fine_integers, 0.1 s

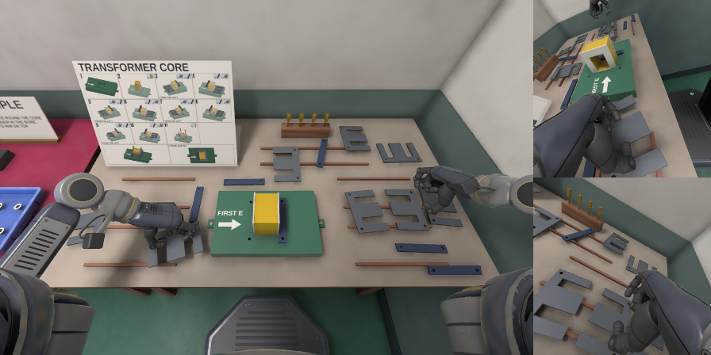R 399 -398 80, 0 21 -98, 100 -1 0, 27, tips 16 18 107, 16 76 108, 6 44 74, -10 40 66, -22 39 60. L 294 229 29, -27 -6 -96, -32 95 3, 24, tips 16 -20 107, 17 -72 108, 7 -45 62, -10 -43 56, -22 -42 51. Base. Head 0 55. Camera 104 0 592, 57 0 -82, 0 -100 0
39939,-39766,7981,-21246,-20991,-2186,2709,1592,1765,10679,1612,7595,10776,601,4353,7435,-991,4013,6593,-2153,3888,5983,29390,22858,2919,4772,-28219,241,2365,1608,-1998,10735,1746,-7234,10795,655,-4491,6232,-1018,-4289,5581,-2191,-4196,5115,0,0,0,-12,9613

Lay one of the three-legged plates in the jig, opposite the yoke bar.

39938,-39779,7973,-21244,-20990,-2187,2768,1585,1750,10679,1609,7585,10775,601,4350,7372,-995,4017,6602,-2130,3887,5989,29316,22848,3135,4768,-28209,247,845,1726,-3531,10185,1951,-5756,10171,657,-4493,6223,-1026,-4346,5547,-2130,-4122,5134,-7,-2,0,-11,9611
